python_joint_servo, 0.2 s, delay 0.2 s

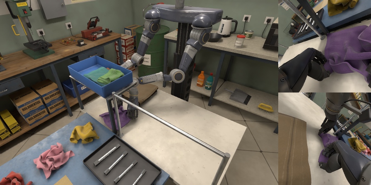R joints 23 31 -32 55 60 -62 -74, 561 -121 18, 8 13 -99, 47 87 15, 25, tips 15 27 124, 21 67 125, 4 67 125, -12 68 122, -28 70 110. L joints -14 40 -36 46 -12 -75 83, 584 36 20, -3 -3 -100, -80 -59 4, 32, tips 15 -23 124, 21 -70 126, 4 -70 125, -13 -71 122, -28 -73 109. Torso joints 658. Base. Camera 1131 719 845, -55 -60 -58, -71 70 -5
right.servo_j([0.404, 0.535, -0.559, 0.954, 1.044, -1.079, -1.286])
right.gripper.move(0.025)
right.move_thumb(0.015, 0.027, 0.124)
right.move_index(0.021, 0.067, 0.125)
right.move_middle(0.004, 0.067, 0.125)
right.move_ring(-0.012, 0.068, 0.122)
right.move_little(-0.028, 0.070, 0.110)
left.servo_j([-0.236, 0.704, -0.621, 0.806, -0.216, -1.301, 1.443])
left.gripper.move(0.032)
left.move_thumb(0.015, -0.023, 0.124)
left.move_index(0.021, -0.070, 0.126)
left.move_middle(0.004, -0.070, 0.125)
left.move_ring(-0.013, -0.071, 0.122)
left.move_little(-0.028, -0.073, 0.109)
torso.move(0.658)
base.move(0.000, 0.000, 0.000)

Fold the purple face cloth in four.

right.servo_j([0.406, 0.528, -0.546, 0.947, 1.076, -1.074, -1.322])
right.gripper.move(0.009)
right.move_thumb(0.015, 0.035, 0.124)
right.move_index(0.021, 0.059, 0.125)
right.move_middle(0.004, 0.058, 0.125)
right.move_ring(-0.012, 0.059, 0.122)
right.move_little(-0.028, 0.059, 0.110)
left.servo_j([-0.242, 0.695, -0.630, 0.819, -0.236, -1.308, 1.463])
left.gripper.move(0.015)
left.move_thumb(0.015, -0.032, 0.125)
left.move_index(0.021, -0.059, 0.126)
left.move_middle(0.004, -0.063, 0.125)
left.move_ring(-0.013, -0.060, 0.122)
left.move_little(-0.028, -0.063, 0.109)
